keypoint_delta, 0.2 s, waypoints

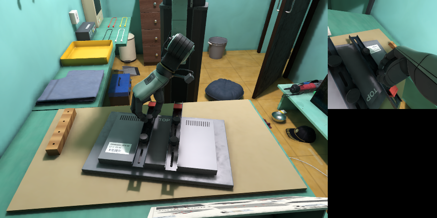R -57 490 576, 1 100 -1, -94 0 -33, 18, tips 19 38 148, 31 75 149, 8 74 149, -14 52 67. Base. Camera 595, -1 62 78, 100 1 0

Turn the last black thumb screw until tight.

R501500497486500490512500514t502511497i499495499m500495498r500500500 B500500500
